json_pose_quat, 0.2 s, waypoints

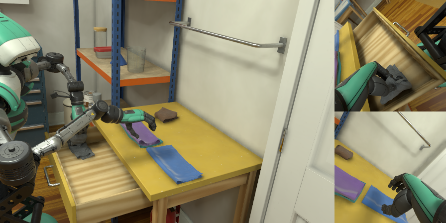R 609 -200 984, 48 11 -87, 85 18 49, 51, tips 15 14 125, 21 79 125, 4 79 125, -13 80 122, -27 82 109. L 338 121 837, -8 31 -95, -23 92 32, 2, tips 17 -37 126, 22 -55 127, 4 -53 127, -13 -48 122, -28 -49 109. Base. Camera 385 -1254 1515, 27 89 -38, 96 -26 7
{"right": {"position": [0.609, -0.200, 0.984], "rotation": [0.160, 0.607, 0.752, 0.200], "gripper": 0.051, "thumb": [0.015, 0.014, 0.125], "index": [0.021, 0.079, 0.125], "middle": [0.004, 0.079, 0.125], "ring": [-0.013, 0.080, 0.122], "little": [-0.027, 0.082, 0.109]}, "left": {"position": [0.338, 0.121, 0.837], "rotation": [0.019, 0.120, -0.980, -0.159], "gripper": 0.002, "thumb": [0.017, -0.037, 0.126], "index": [0.022, -0.055, 0.127], "middle": [0.004, -0.053, 0.127], "ring": [-0.013, -0.048, 0.122], "little": [-0.028, -0.049, 0.109]}, "base": [0.000, 0.000, 0.000]}

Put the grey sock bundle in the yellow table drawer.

{"right": {"thumb": [0.015, 0.013, 0.125], "index": [0.021, 0.080, 0.125]}, "left": {"position": [0.340, 0.111, 0.827], "rotation": [0.028, 0.118, -0.965, -0.234], "gripper": 0.000, "thumb": [0.017, -0.064, 0.116], "index": [0.020, -0.040, 0.121], "middle": [0.005, -0.044, 0.123], "ring": [-0.012, -0.047, 0.122]}}
